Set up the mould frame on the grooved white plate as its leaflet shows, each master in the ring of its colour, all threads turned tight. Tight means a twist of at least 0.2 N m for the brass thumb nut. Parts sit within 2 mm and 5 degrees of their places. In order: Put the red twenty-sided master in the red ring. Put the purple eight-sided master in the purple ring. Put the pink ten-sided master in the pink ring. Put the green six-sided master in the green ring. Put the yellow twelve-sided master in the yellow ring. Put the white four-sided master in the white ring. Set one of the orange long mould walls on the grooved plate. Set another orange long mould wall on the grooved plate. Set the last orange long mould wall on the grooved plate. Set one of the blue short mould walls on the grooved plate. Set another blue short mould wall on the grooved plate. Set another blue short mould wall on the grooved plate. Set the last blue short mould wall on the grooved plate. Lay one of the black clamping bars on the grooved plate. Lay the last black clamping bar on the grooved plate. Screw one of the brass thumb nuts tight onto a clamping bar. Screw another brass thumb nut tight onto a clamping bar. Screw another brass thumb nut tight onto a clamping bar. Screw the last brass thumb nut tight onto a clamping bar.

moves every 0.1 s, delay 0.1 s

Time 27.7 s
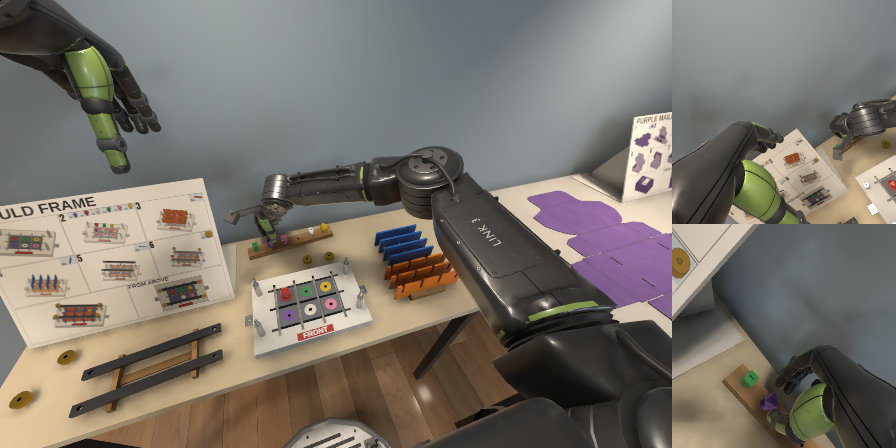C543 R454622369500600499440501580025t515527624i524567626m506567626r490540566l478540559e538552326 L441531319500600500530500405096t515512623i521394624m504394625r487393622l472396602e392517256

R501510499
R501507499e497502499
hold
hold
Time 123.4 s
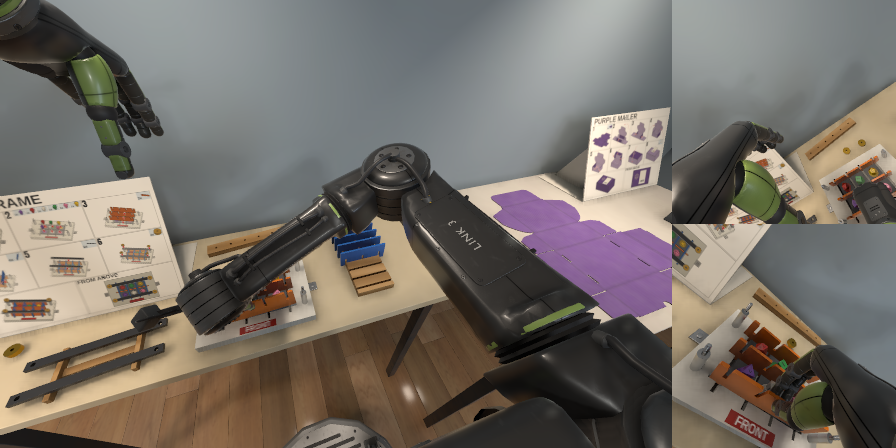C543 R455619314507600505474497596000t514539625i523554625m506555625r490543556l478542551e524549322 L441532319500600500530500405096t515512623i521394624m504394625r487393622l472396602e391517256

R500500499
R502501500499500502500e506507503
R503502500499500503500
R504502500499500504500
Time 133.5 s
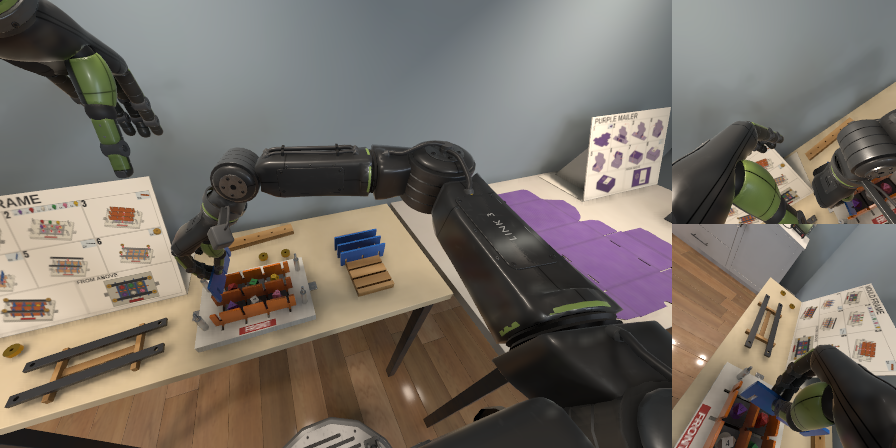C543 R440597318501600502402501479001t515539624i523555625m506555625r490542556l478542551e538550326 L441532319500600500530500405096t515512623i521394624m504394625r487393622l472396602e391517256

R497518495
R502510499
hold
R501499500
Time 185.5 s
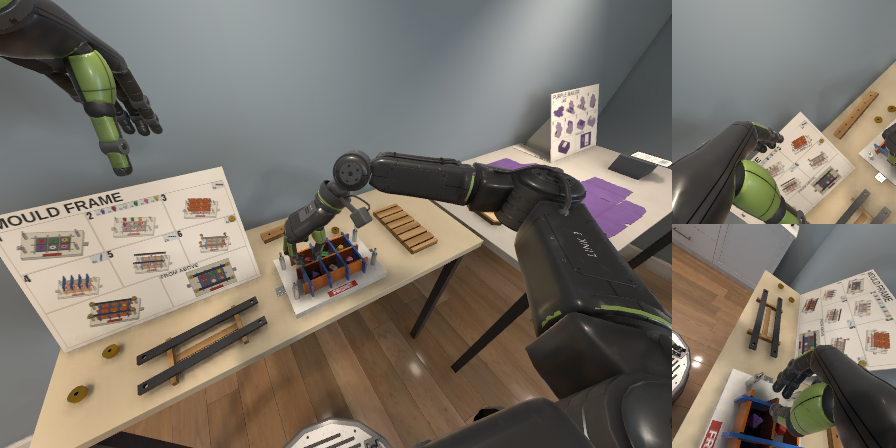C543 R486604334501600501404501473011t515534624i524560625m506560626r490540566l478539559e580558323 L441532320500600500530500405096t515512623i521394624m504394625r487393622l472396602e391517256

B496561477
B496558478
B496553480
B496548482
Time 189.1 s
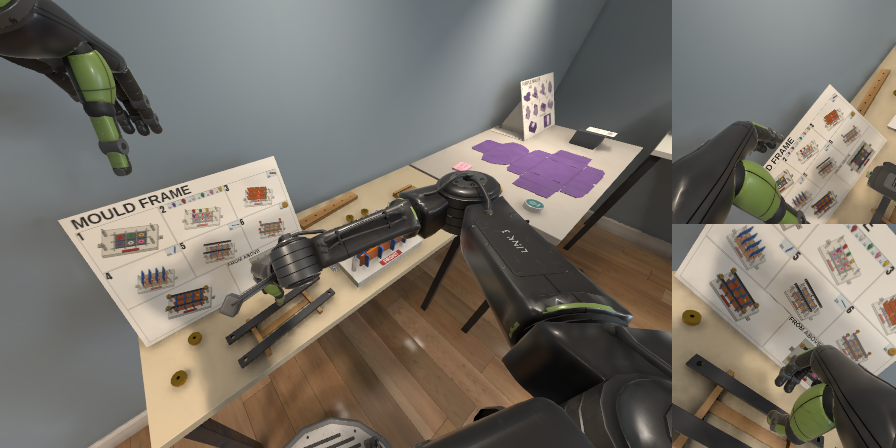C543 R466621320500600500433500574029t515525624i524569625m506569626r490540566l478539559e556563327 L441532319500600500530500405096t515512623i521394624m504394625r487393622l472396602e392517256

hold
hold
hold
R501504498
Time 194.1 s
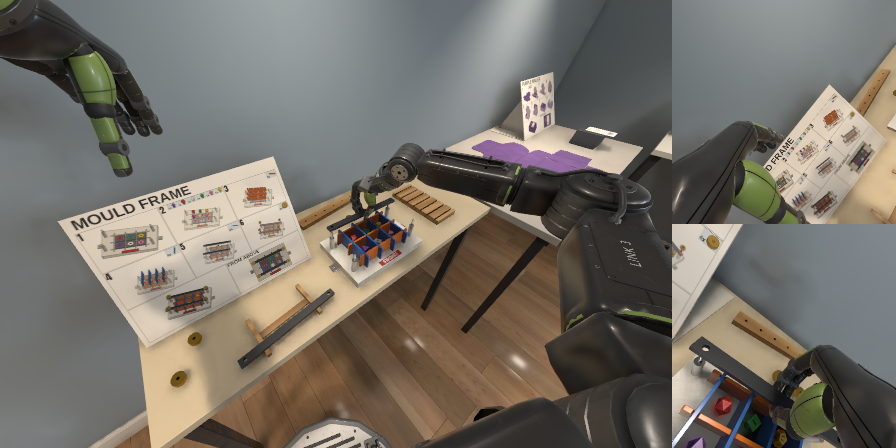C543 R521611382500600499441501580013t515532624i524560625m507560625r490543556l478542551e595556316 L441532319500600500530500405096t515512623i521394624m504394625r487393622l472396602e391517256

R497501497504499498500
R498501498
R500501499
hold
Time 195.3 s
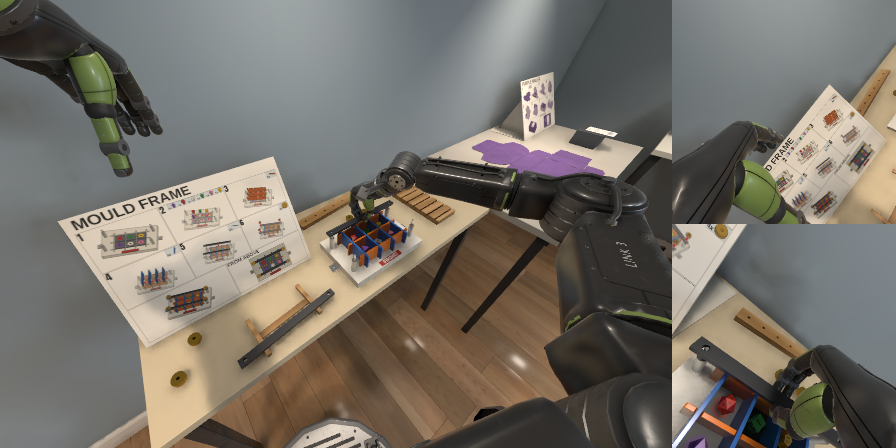C543 R521615382502600503440499580013t515532624i524560625m507560625r490543556l478542551e595557315 L441532319500600500530500405096t515512623i521394624m504394625r487393622l472396602e391517256

hold
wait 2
R500503499
R500507499
R500509499
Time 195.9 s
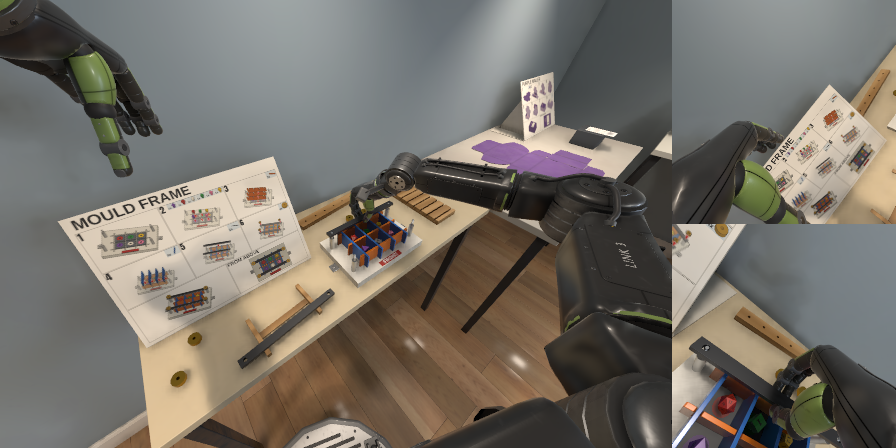C543 R521616382502600503440499580013t515532624i524560625m507560625r490543556l478542551e595558316 L441532319500600500530500405096t515512623i521394624m504394625r487393622l472396602e391517256

R500508499500500499500
R500506499
hold
hold
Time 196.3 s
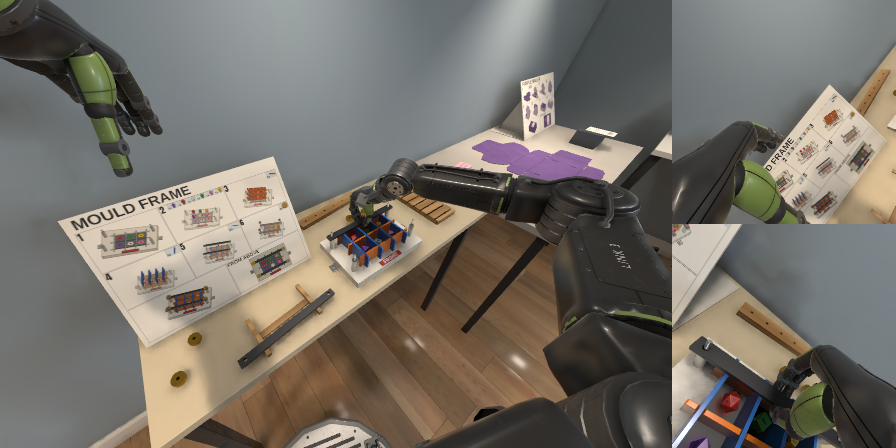C543 R521619382502600503440499580013t515532624i524560625m507560625r490543556l478542551e594559316 L441532319500600500530500405096t515512623i521394624m504394625r487393622l472396602e391517256

Rt501515495i499492497m499492496
Rt500505499i500497499m500497499
Rt500499500i500501500m500501500
Rt500497500i500503500m500503500
Rt500495500i500505500m500505500
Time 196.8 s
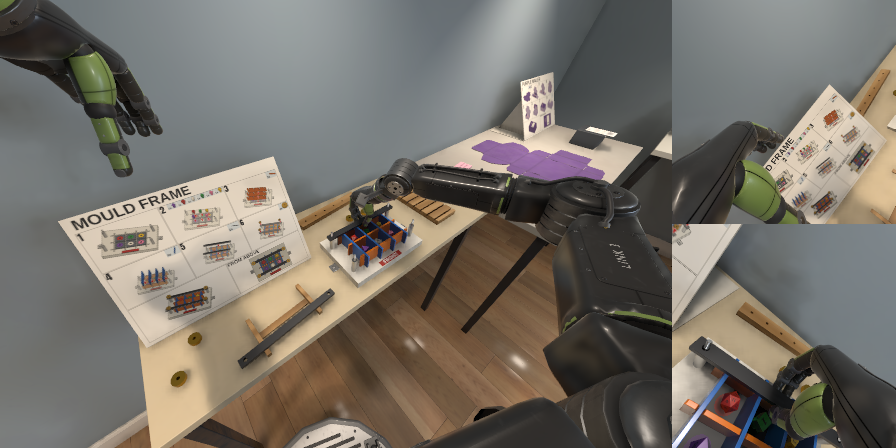C543 R521619382502600503440499580015t515531624i524561625m507561626r490543556l478542551e594559316 L441532319500600500530500405096t515512623i521394624m504394625r487393622l472396602e391517256

Rt500492500i500508500m500509500r500498504l501498503
Rt500495500m500507500r500499504l501497504
Rt500498500r500498507l500499503
R499497499r500500504l501498503
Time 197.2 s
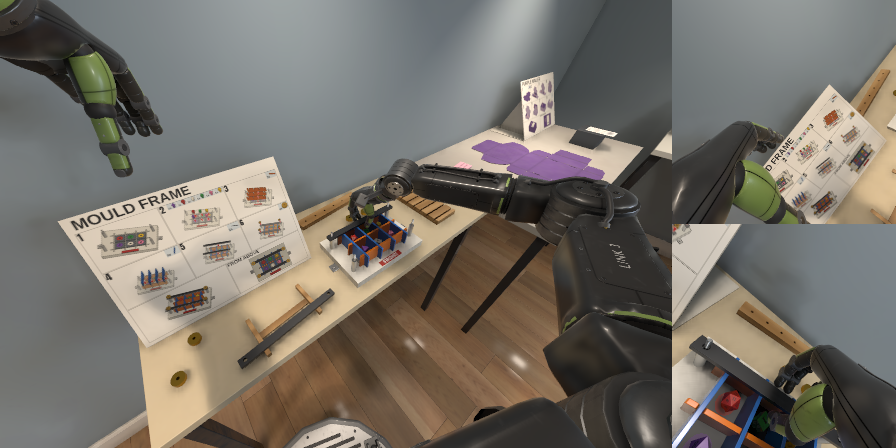C543 R521619382503600503440500580030t515524624i524568625m507569625r490542559l478540553e594559316 L441532319500600500530500405096t515512623i521394624m504394625r487393622l472396602e391517256

R499491499m500499500r500500503l501498503
R498483497r500500502
R492476487r500500502l500500502
R485475474500499500500r500500502
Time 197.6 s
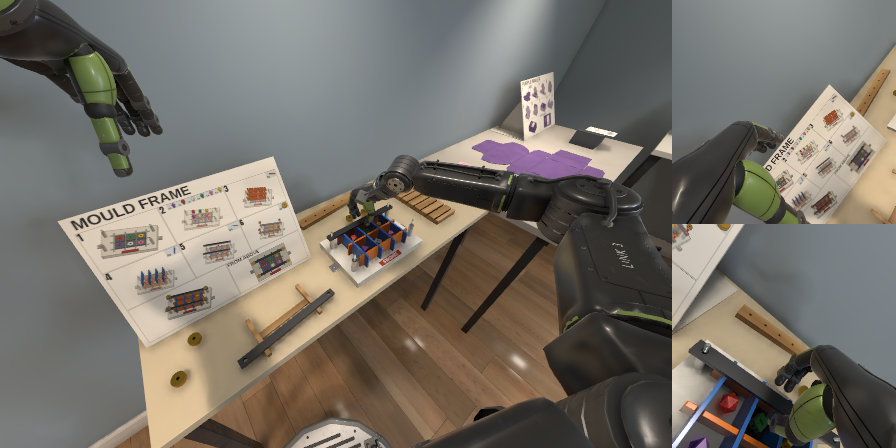C543 R521616382502600503440499580030t515524624i524570625m507569625r490541563l479538557e595558316 L441532319500600500530500405096t515512623i521394624m504394625r487393622l472396602e391517256

R479483464e501490499
R474493457499499500500r500499501l501501501e499494501
R472498455499498501500e495498503
R472499455499498501500e491497505
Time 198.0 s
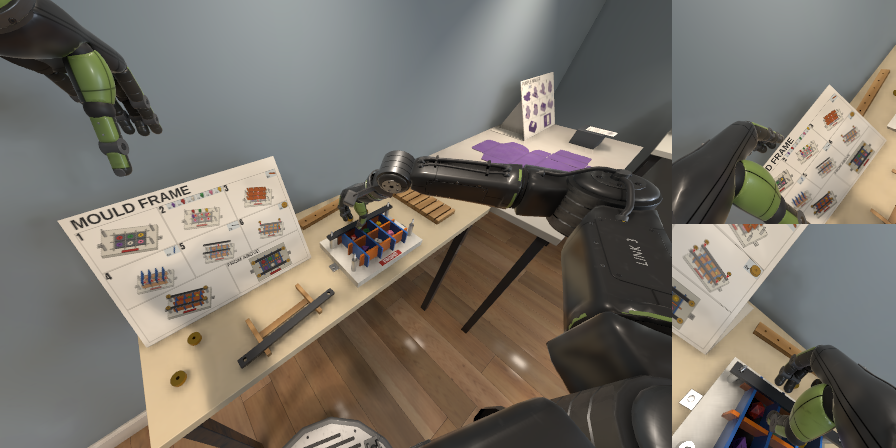C543 R512609368502600502439499579030t515524624i524570625m507569625r490541565l479539558e595554315 L441532319500600500530500405096t515512623i521394624m504394625r487393622l472396602e391517256

R473501454499498500500l500500501e488501507
R473501454499498500500e484503509
R473503455e482502510
R473504455499498500500e477503512
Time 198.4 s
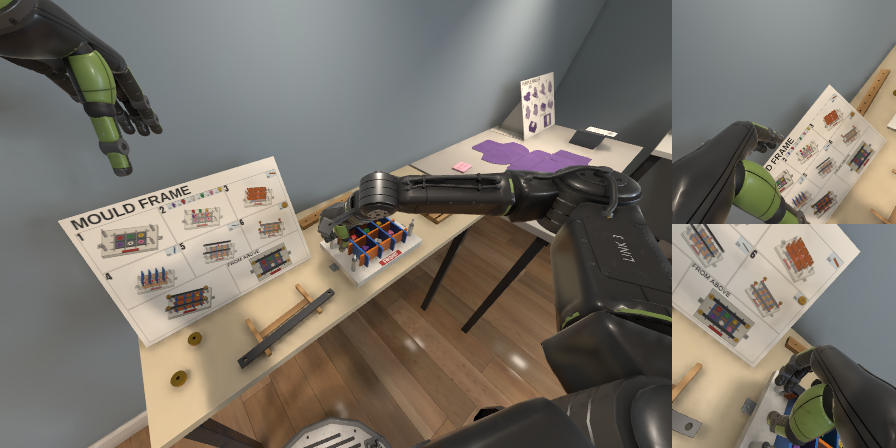C543 R500610348502600502437500577030t515524624i524570625m507569625r490540566l479539560e591555318 L441532319500600500530500405096t515512623i521394624m504394625r487393622l472396602e391517256

R473506454499498500500e473505513
R473506455499498501500e469504512
R474509455
R474509456499498500500
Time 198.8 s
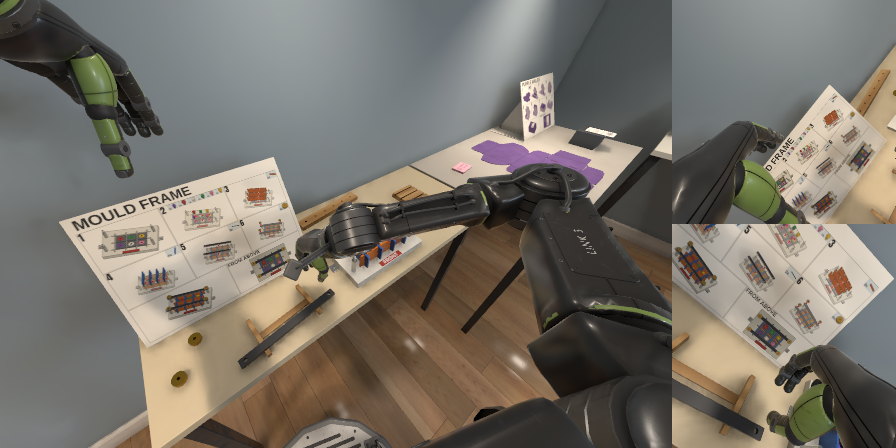C543 R488613328501600500435500576030t515524624i524570625m507569625r490540566l479539560e579556323 L441532319500600500530500405096t515512623i521394624m504394625r487393622l472396602e391518256

R476515459
R481521466500499500500
R489521480
R496517493e492511500
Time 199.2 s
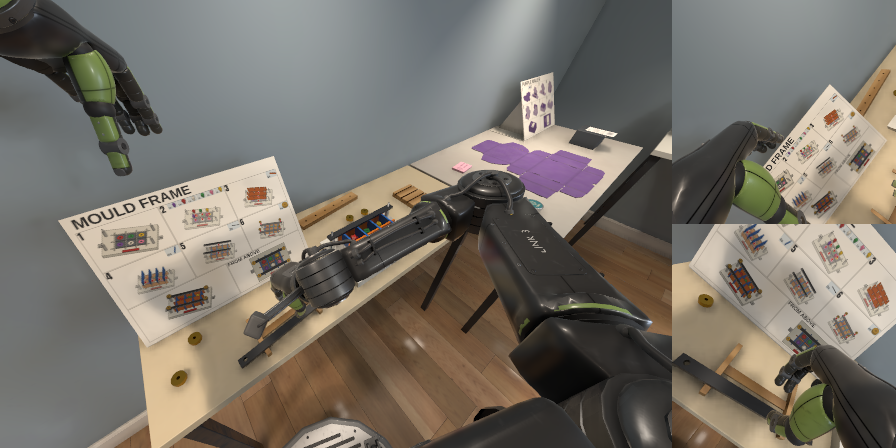C543 R478619311501600500433501574030t515524624i524570625m507569625r490540566l479539560e563562327 L441532319500600500530500405096t515512623i521394624m504394625r487393622l472396602e392517256

R500510498e501504501
R501502499
hold
hold
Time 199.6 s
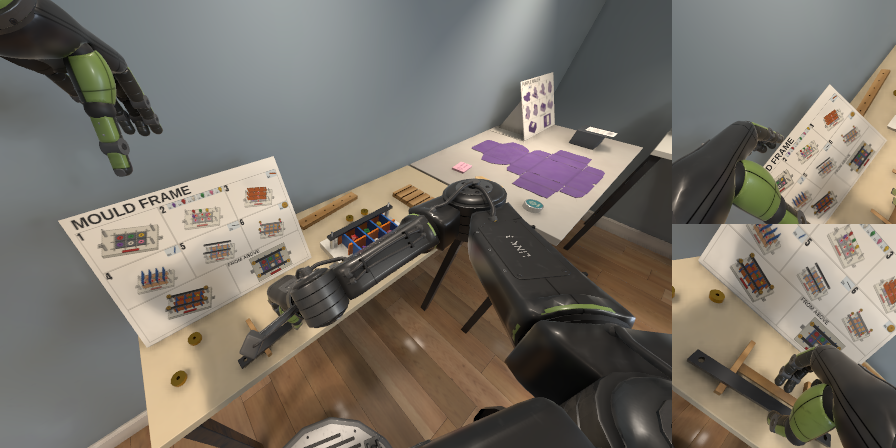C543 R477624309501600500433501574030t515524624i524570625m507569625r490540566l479539560e560565327 L441532319500600500530500405096t515512623i521394624m504394625r487393622l472396602e391517256

R501504499
R501510500
R501512500
R501512499
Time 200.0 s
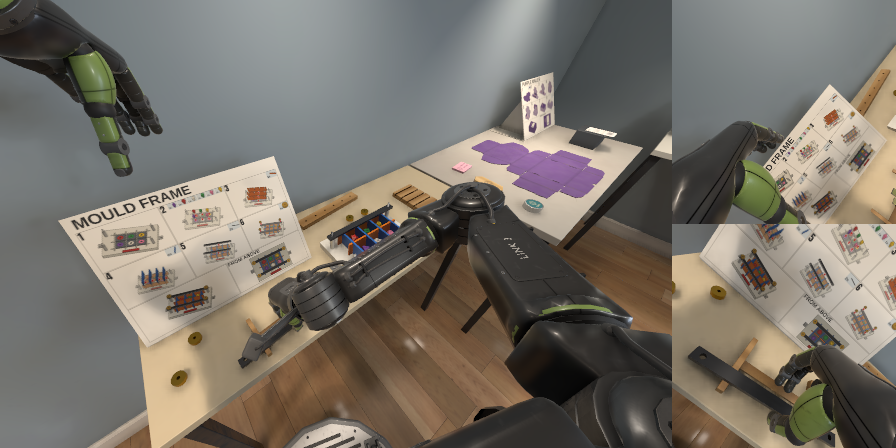C543 R477627309501600500433501574030t515524624i524570625m507569625r490540566l479539560e560567327 L441532319500600500530500405096t515512623i521394624m504394625r487393622l472396602e391517256

R500510499
R500507499
R500503500
hold
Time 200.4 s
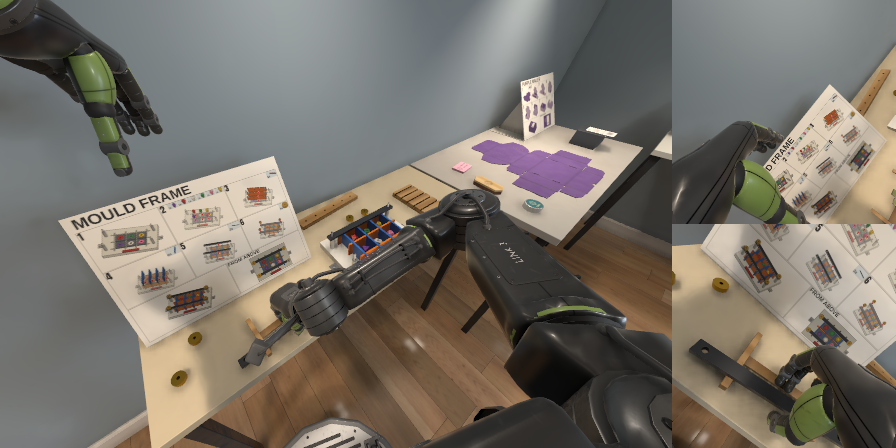C543 R477631309501600500433501574030t515524624i524570625m507569625r490540566l479539560e560570326 L441532319500600500530500405096t515512623i521394624m504394625r487393622l472396602e391517256

R501499499
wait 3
R501500499t500504500i499495500m500495500
hold
R500500499t500504500i500495500m500495500
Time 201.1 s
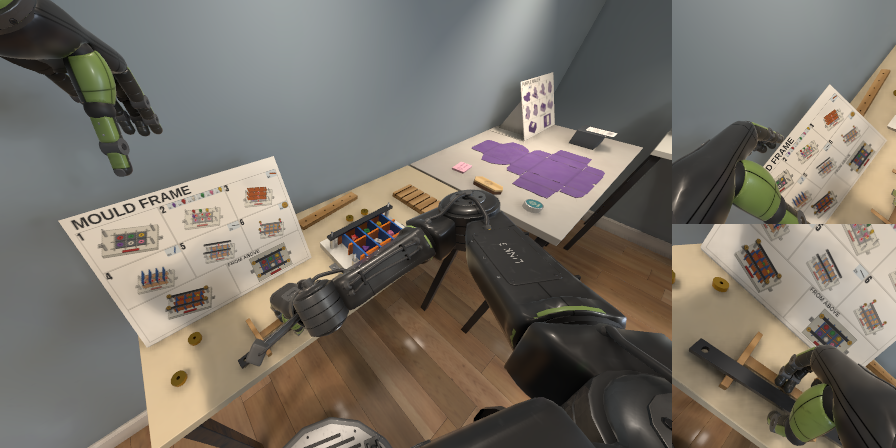C543 R477632309501600500433501574028t515525624i524569625m507568625r490540566l479539560e560571326 L441532319500600500530500405096t515512623i521394624m504394625r487393622l472396602e391517256

Rt500504500i500495500m500495500
Rt500504500i500495500m500495500
Ri500495500m500494500
Rt500499500i500495500m499499500
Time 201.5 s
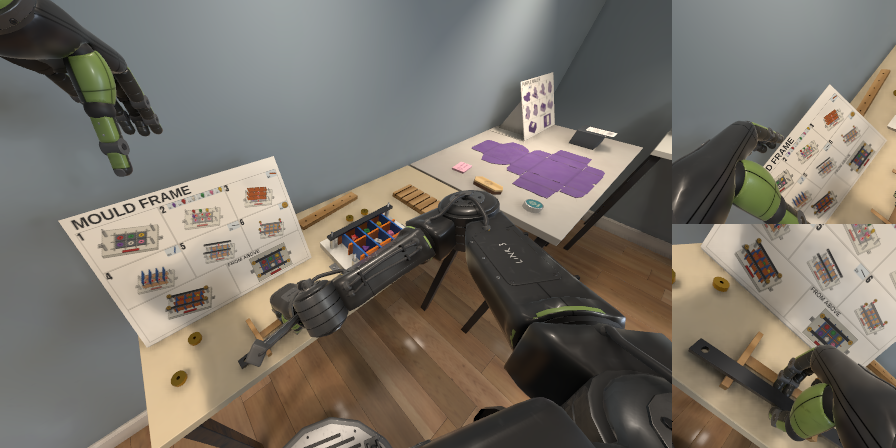C543 R477632309501600500433501574017t515530624i524562625m507561626r490540566l479539560e560571326 L441532319500600500530500405096t515512623i521394624m504394625r487393622l472396602e391517256

Rt500504499i500498500m499497499
Rt501513496i499496498m499494497r500500498l500500498
Rt502522493i498493497m500491496r500500497l501500497
Rt502522492i498491496m500490495r500500497
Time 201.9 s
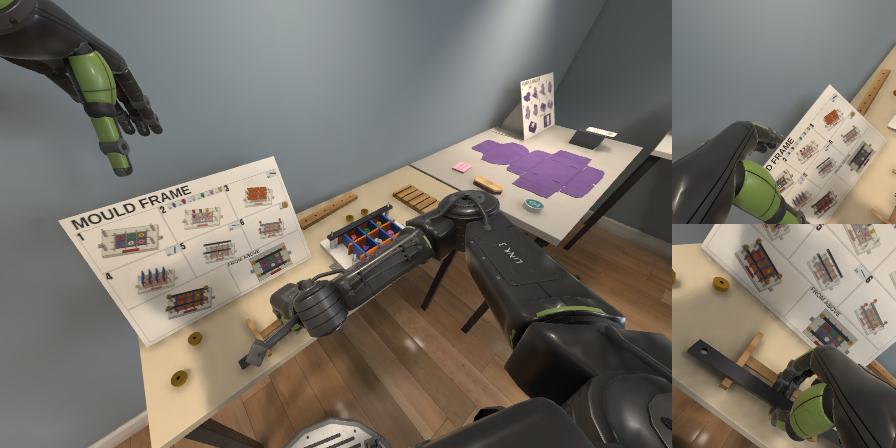C543 R477632309501600500433501574014t515530624i524559626m506559626r490540565l479539559e560571326 L441532319500600500530500405096t515512623i521394624m504394625r487393622l472396602e391517256

R501498500t502521493i498490496r500500497l501501497
R501493500m499489495r500500497
R502485501r500500497l500500498
R508474506r500500497l500500498e511479502
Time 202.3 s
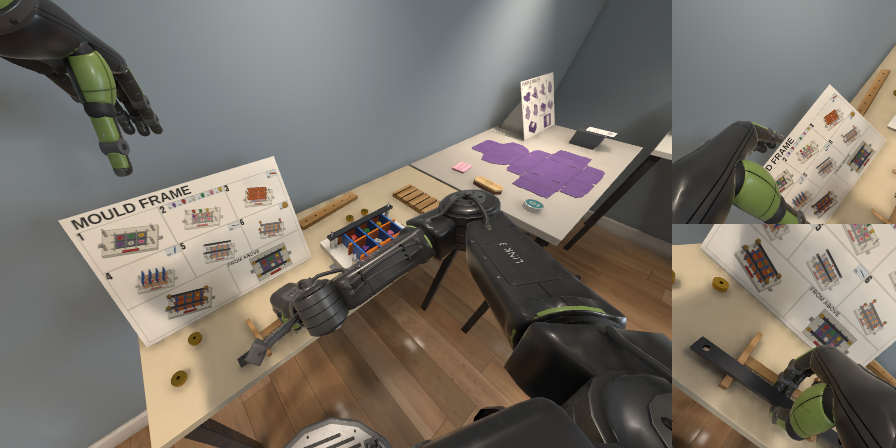C543 R477631309501600500433501574013t515532624i523559625m507559625r490540561l479540555e560570326 L441532319500600500530500405096t515512623i521394624m504394625r487393622l472396602e391517256

R516465513
R525465521500501500500m499490495r500501497l500501498
R531469527500502500500
R534472529
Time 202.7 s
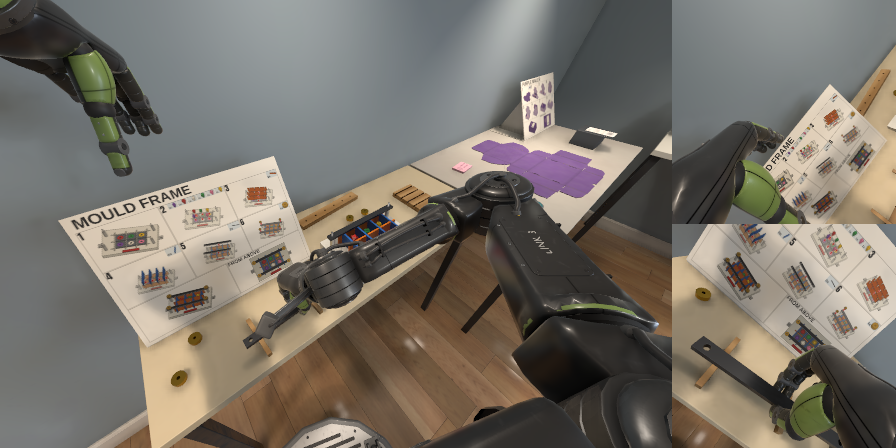C543 R483618315501600500433501575013t515532624i523559625m506559625r490540558l478540553e570560326 L441532319500600500530500405096t515512623i521394624m504394625r487393622l472396602e392517256

R536474530500501500500r500501499l500501499e547481482 Le500500500
R536477531500502500500
R537480532500502500500
R538484533500502500500t501520493r500501499
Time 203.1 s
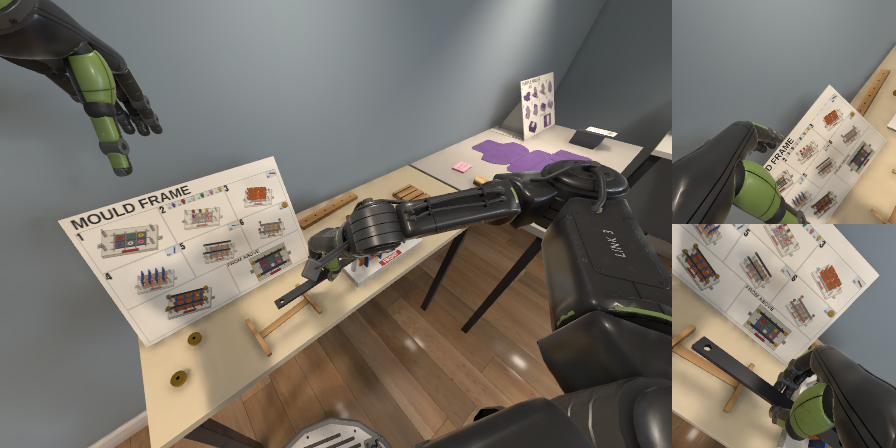C543 R498607328500600500435500576013t515532624i523560625m506559625r490541557l478541552e590553318 L441532319500600500530500405096t515512623i521394624m504394625r487393622l472396602e391517256

R539487534500502500500
R539492534500502500500
R539495534500502500500
R539499533500502499500e517500483
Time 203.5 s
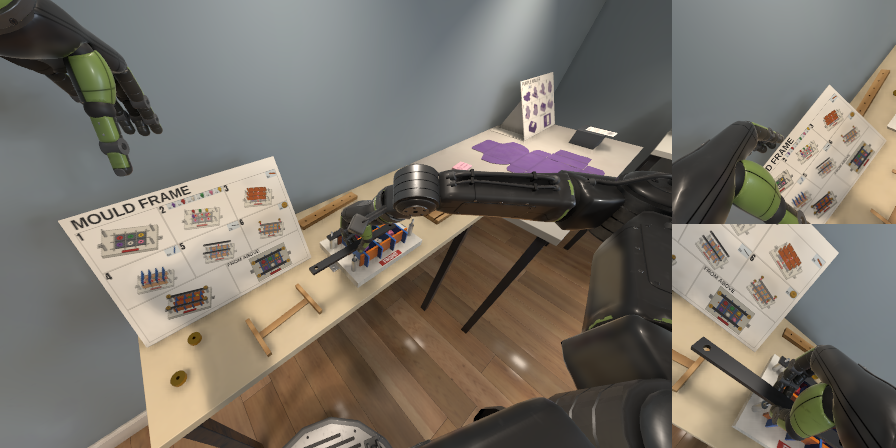C543 R515601344500600500438500578013t515532624i523559625m506559625r490542556l478542551e605552308 L441532320500600500530500405096t515512623i521394624m504394625r487393622l472396602e391517256

R538503533500502499500e515501485
R534510530e510504489
R529518524500501500500e507505492
R517519514
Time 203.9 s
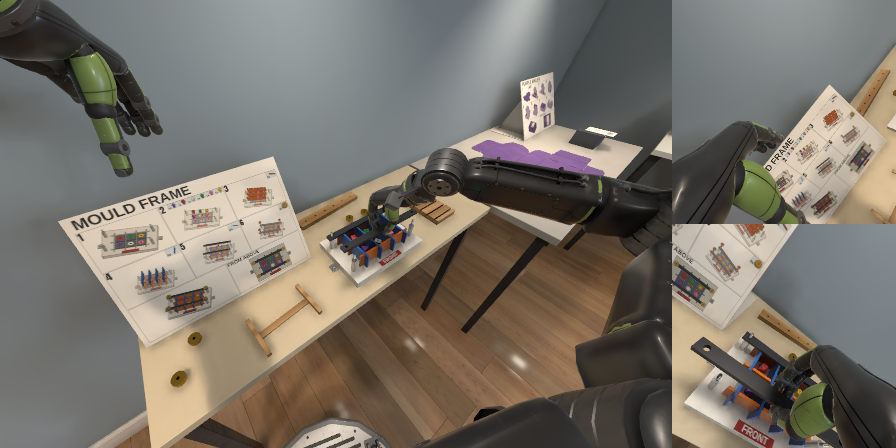C543 R532604358500600499439501580013t515532624i523559625m506559625r490542556l478542551e612553301 L440532320500600500530500405096t515512623i521394624m504394625r487393622l472396602e391517256

R506516504501501500500
R500509499
hold
hold
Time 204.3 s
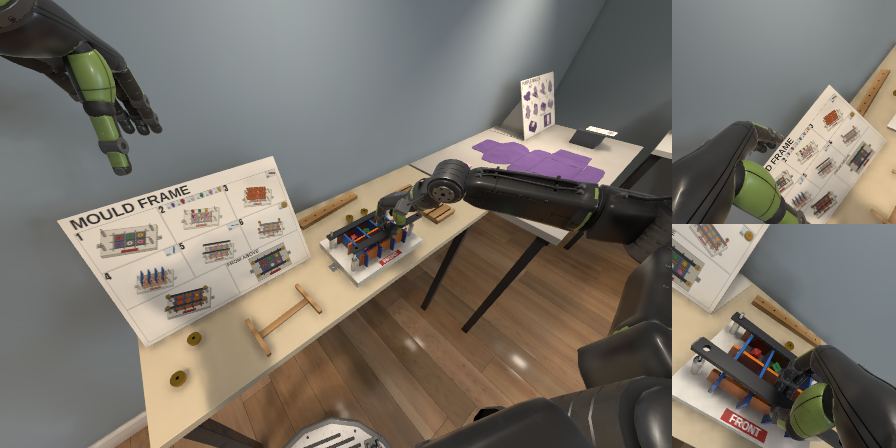C543 R536611362500600499440500580013t515532624i523559625m506559625r490542556l478542551e613555300 L440531319500600500530500405096t515512623i521394624m504394625r487393622l472396602e391517256

hold
R499499499
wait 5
R499498499
hold
hold
Rt500520493i499491497r499501500
R498499499500499500500
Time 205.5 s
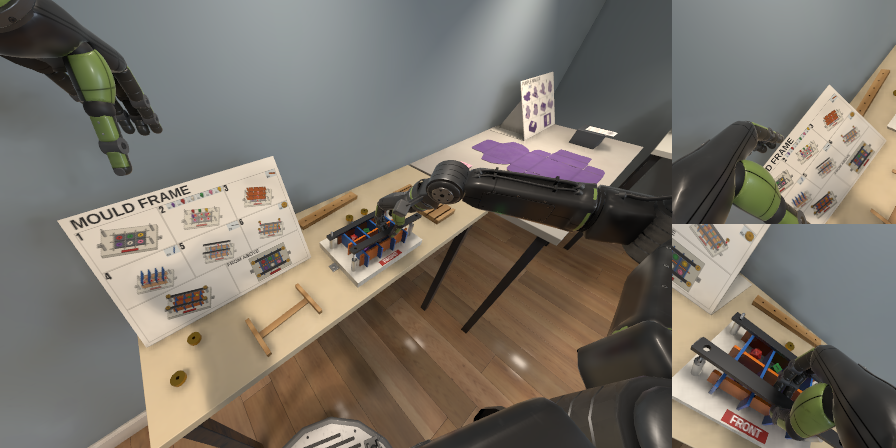C543 R536611362500600500441500580013t515532624i523559625m506559625r490542556l478542551e613555300 L441531320500600500530500405096t515512623i521394624m504394625r487393622l472396602e391517256

R497501499499497499500
R497502499499497498500
R498502499
hold
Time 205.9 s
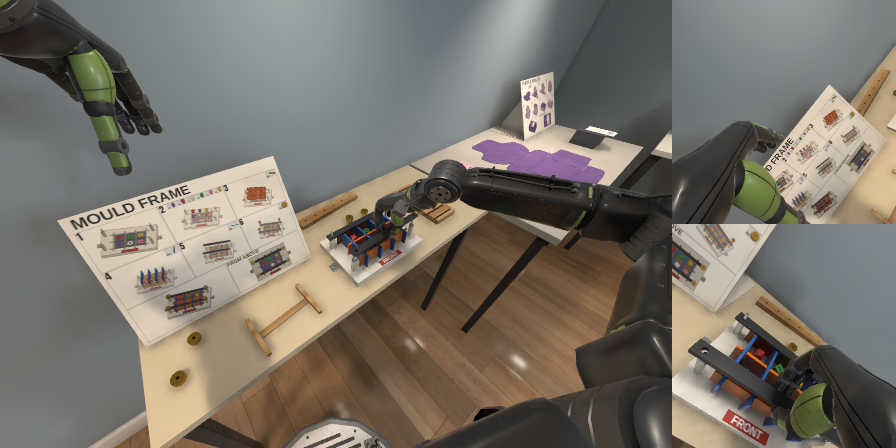C543 R535611362502600499438502578013t514532624i523559625m506559625r490543556l478542551e612555301 L441531320500600500530500405096t515512623i521394624m504394625r487393622l472396602e391517256

hold
hold
hold
R499498499501502500500
R499497499502504500500
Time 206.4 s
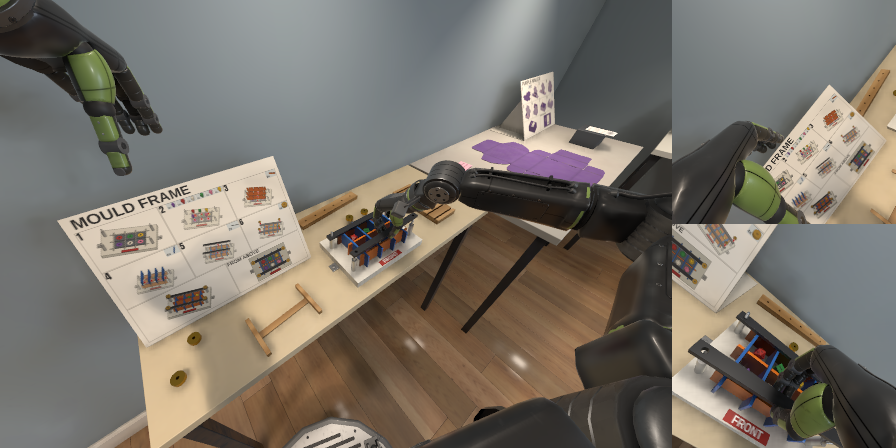C543 R535612362502600499438502578013t514532624i523559625m506559625r490543556l478542551e612555301 L441531319500600500530500405096t515512623i521394624m504394625r487393622l472396602e391517256

R500498498501503500500
R500500498
hold
hold
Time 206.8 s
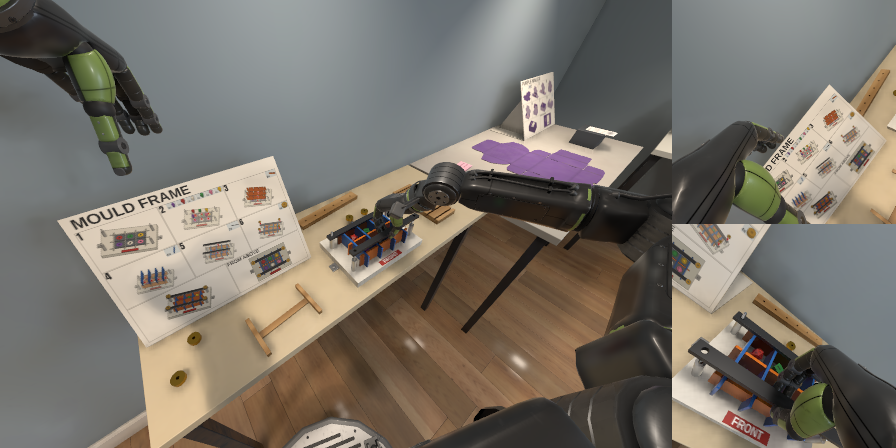C543 R535612362502600500441501581013t514532624i523559625m506559625r489543556l478542551e612555301 L441531319500600500530500405096t515512623i521394624m504394625r487393622l472396602e391517256

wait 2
R499499499
R499500499
R500501499
R500501499
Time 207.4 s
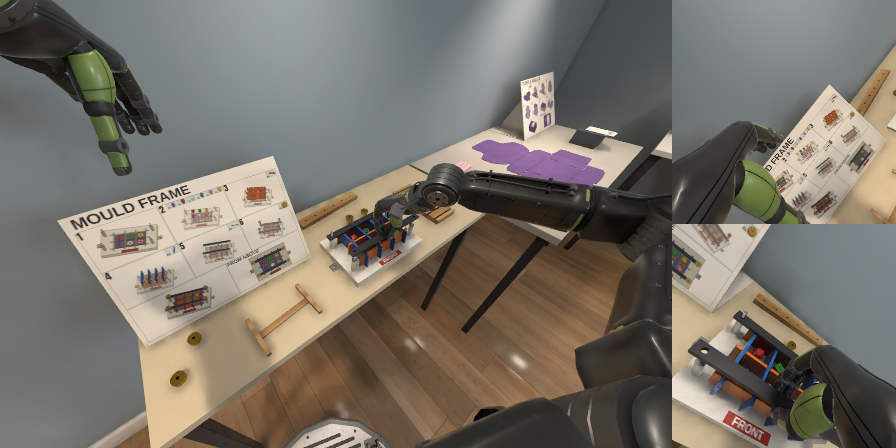C543 R535612362502600500441501581013t514532624i523559625m506559625r489543556l478542551e612555301 L441531320500600500530500405096t515512623i521394624m504394625r487393622l472396602e391517256

R500502499t502520493
R499503499
R499503499
hold
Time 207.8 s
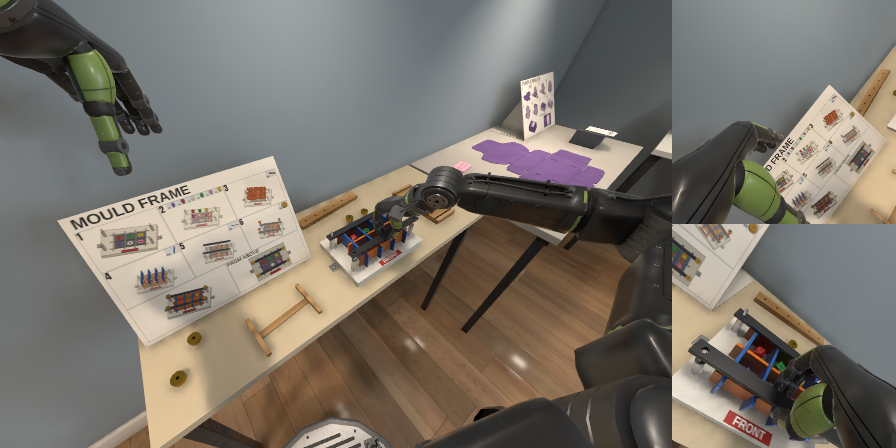C543 R535614362502600500441501581013t514532624i523559625m506559625r490543556l478542551e612556301 L441531320500600500530500405096t515512623i521394624m504394625r487393622l472396602e391517256

R500500498
hold
hold
R499502499
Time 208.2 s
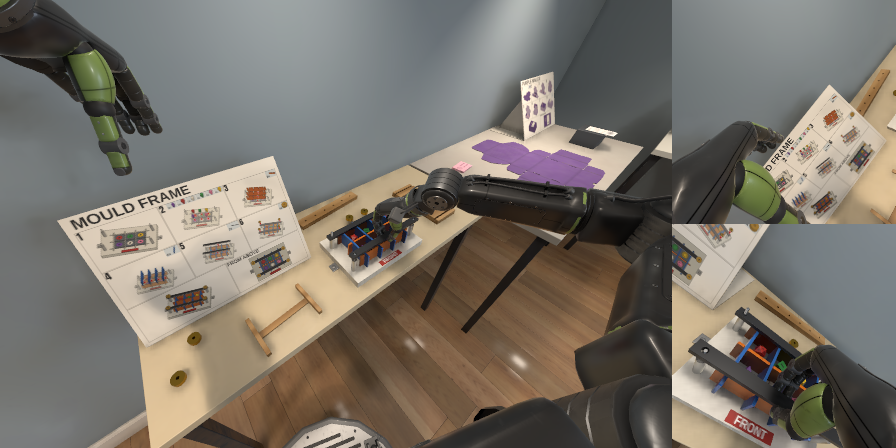C543 R535615362502600500441501581013t514532624i523559625m506559625r490543556l478542551e612556301 L441531319500600500530500405096t515512623i521394624m504394625r487393622l472396602e391517256

R499506499
R500509499
R500508499
hold
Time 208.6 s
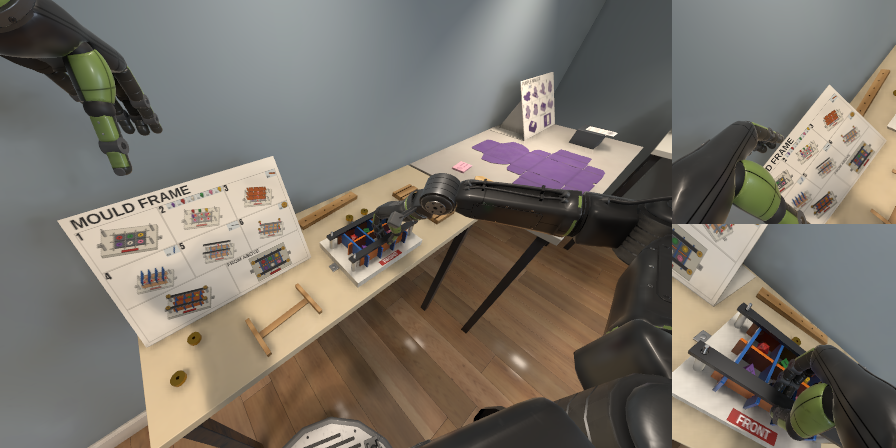C543 R535618362502600500441501581013t514532624i523559625m506559625r489543556l478542551e612557301 L441531320500600500530500405096t515512623i521394624m504394625r487393622l472396602e391517256

hold
hold
Rt501510497i499495498m500495498
Rt500499500i500499500m500499500
Rt500498500i500502500m500502500
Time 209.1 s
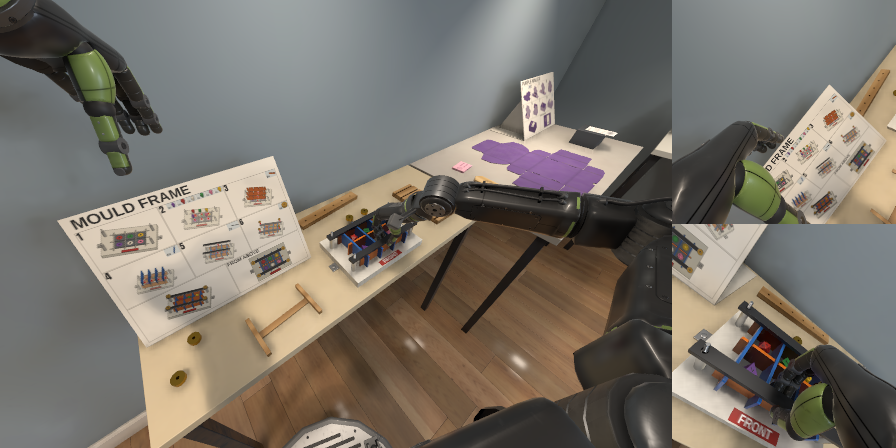C543 R535619362502600500441501581013t514531624i523559625m506560625r489543556l478542551e612557301 L440531320500600500530500405096t515512623i521394624m504394625r487393622l472396602e391517256

R500500499t500496500i500504500m500504500
Rt500491500i500512500m500512500r500499502l500500501
Rt501490500i500512500m500513500r500498504l500499504
R499498499t501494500m500509500r500499503l500499503
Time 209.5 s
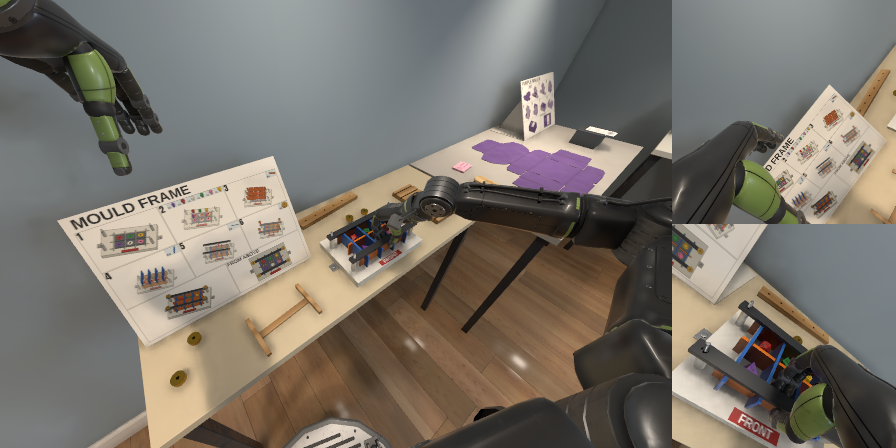C543 R535619362502600500441501581024t514526624i523565625m506565625r490543557l478542552e612557301 L441531320500600500530500405096t515512623i521394624m504394625r487393622l472396602e391517256

Rm500503500r500499506l501498505
hold
Rr500499505l501500502
R500494499r500500502l501500502
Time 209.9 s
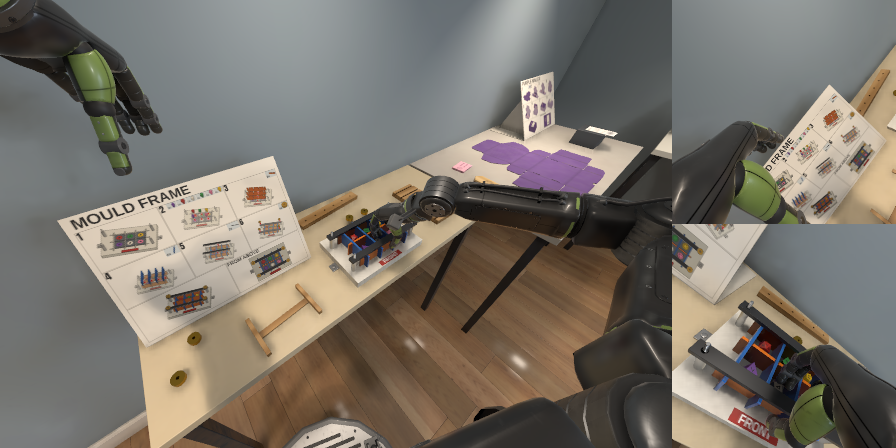C543 R535619362502600500441501581038t515520624i523573625m506574625r490541563l478539557e612557301 L441531320500600500530500405096t515512623i521394624m504394625r487393622l472396602e391517256

R500487499r500500502
R497477503500502500500
R494467509500505500500
R490470516501510500500
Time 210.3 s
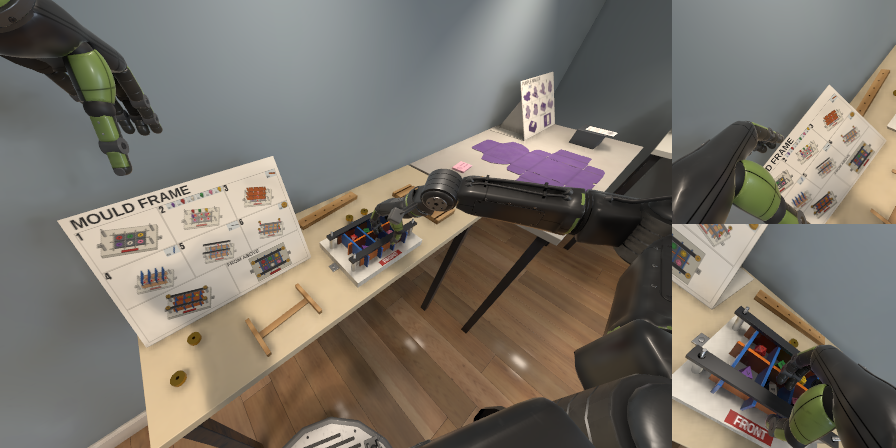C543 R535614363502600500442501581038t515520624i523573625m506574625r490540566l479539559e612556301 L441531320500600500530500405096t515512623i521394624m504394625r487393622l472396602e391517256

R485486523501515500500
R483500528501517500500e472496525
R483505529501518500500
R483505529502518500500
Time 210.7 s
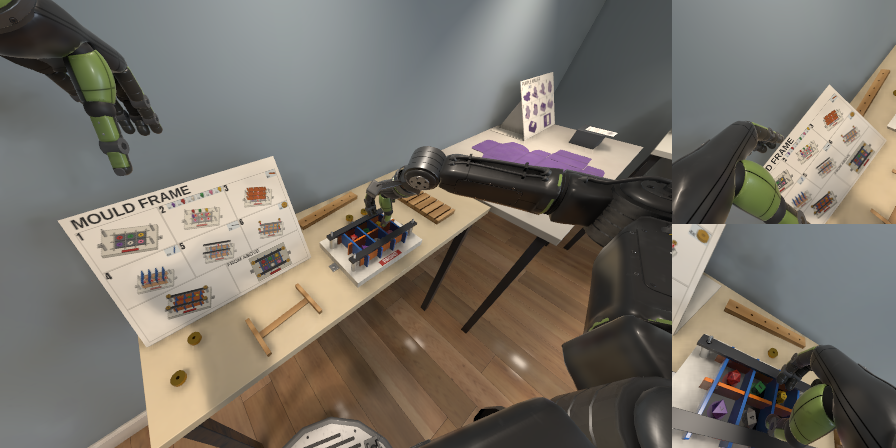C543 R529607373501600500459501591038t515520624i523573625m506574625r490540566l479539559e603554309 L441532320500600500530500405096t515512623i521394624m504394625r487393622l472396602e391517256

R483507528502518500500
R484506528502518501500
R484505528501518501500
R483506528501518500500e460501516
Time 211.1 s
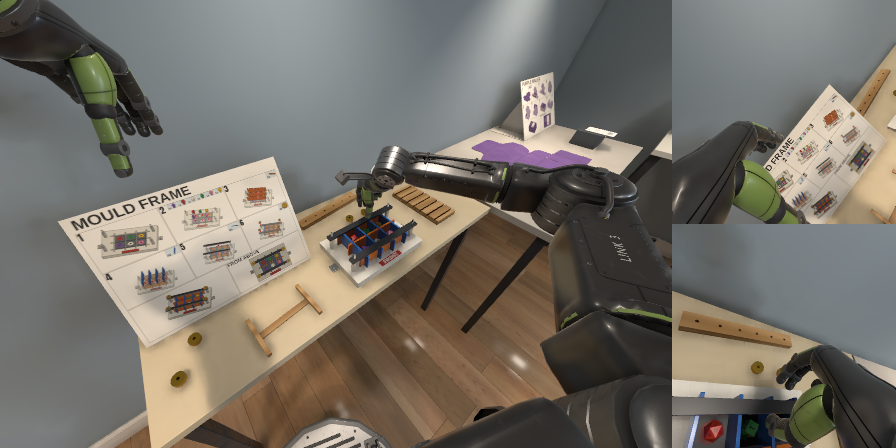C543 R522610386501600501486499599038t515520624i523573625m506574625r490540566l479539559e590555319 L441532319500600500530500405096t515512623i521394624m504394625r487393622l472396602e391517256

R483507529502518500500
R485514526502516500500
R488527520501513500500
R493532513501508500500
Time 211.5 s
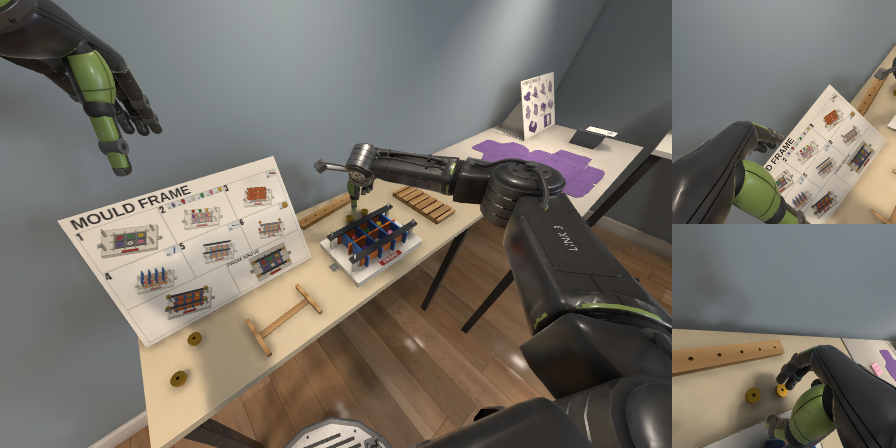C543 R515615399500600502513498599038t515520624i523573625m506574625r490540566l479539559e572557325 L441532319500600500530500405096t515512623i521394624m504394625r487393622l472396602e391517256

R497526506501504500500
R500515500501501500500
hold
hold
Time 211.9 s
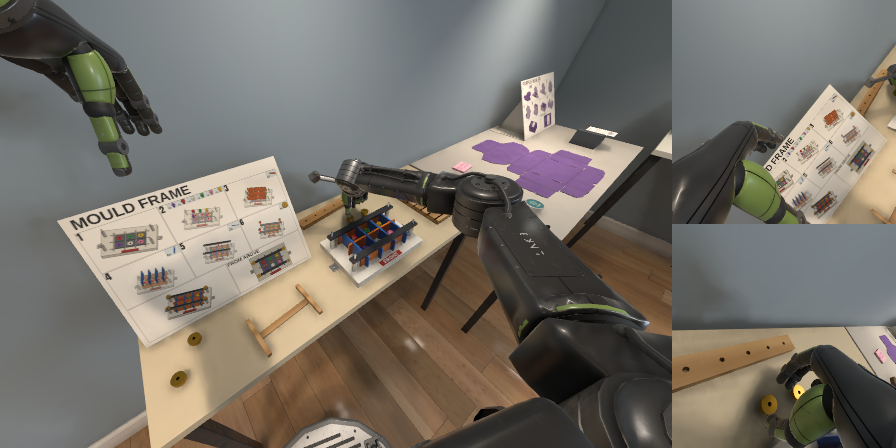C543 R513626403500600502521498598038t515520624i523573625m506574625r490540566l479539559e565563326 L441532319500600500530500405096t515512623i521394624m504394625r487393622l472396602e391517255

R500499499
hold
hold
hold
